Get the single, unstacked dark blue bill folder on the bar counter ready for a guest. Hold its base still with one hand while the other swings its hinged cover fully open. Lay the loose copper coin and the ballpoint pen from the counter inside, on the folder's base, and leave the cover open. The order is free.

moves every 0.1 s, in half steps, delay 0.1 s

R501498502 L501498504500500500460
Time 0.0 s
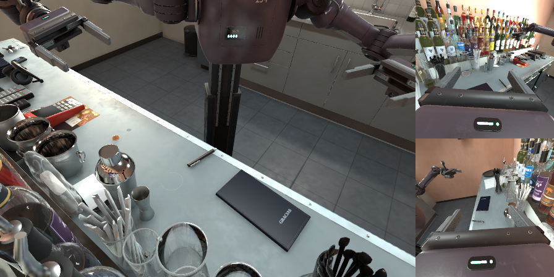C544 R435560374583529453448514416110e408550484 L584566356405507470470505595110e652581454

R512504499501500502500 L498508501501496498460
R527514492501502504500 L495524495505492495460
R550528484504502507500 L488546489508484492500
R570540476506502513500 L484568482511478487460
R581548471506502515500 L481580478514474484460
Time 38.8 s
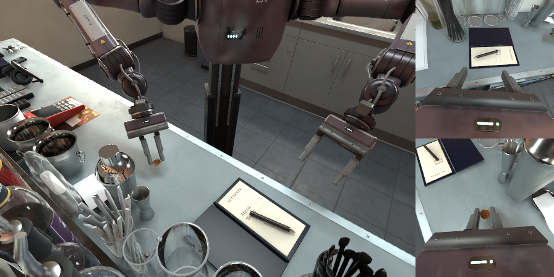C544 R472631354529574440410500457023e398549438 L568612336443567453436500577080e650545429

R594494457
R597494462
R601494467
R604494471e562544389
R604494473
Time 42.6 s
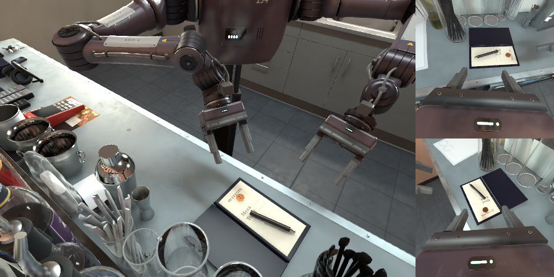C544 R519612346532567433410500457079e420565394 L568612337443567453436500577080e651545429

hold
hold
hold
hold
hold
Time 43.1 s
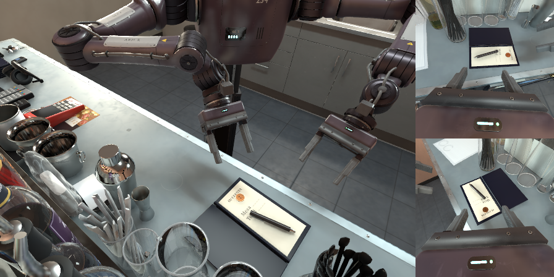C544 R519612346532567433410500457079e420565394 L568612337443567452436500577080e651545429

hold
hold
hold
hold
hold
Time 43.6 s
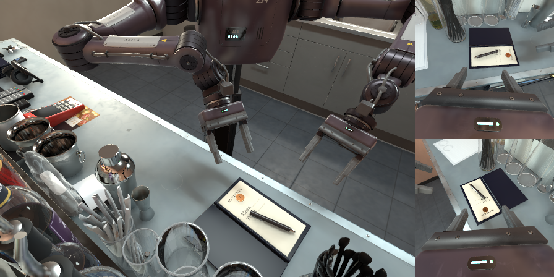C544 R519612346532567433410500457079e420565394 L568612337443567452436500577080e651545429

done
